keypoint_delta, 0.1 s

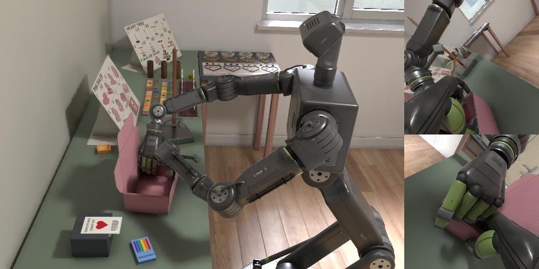R -152 948 1402, -6 100 1, -10 0 -99, 4, tips 15 40 123, 21 59 125, 5 59 125, -12 60 121, -28 58 110. L -73 924 1384, -6 96 28, -10 27 -96, 39, tips 15 -10 115, 15 -84 116, 6 -44 74, -10 -40 66, -21 -39 60. Base. Camera 1755, 2 49 87, 100 -4 0

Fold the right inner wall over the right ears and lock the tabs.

R500501499500500495500500504t503515493i499492497m500492496r500498499l501498499 L500513500502501493501499502t500500500i500500500m500499501r500500500l499500500 B500500500
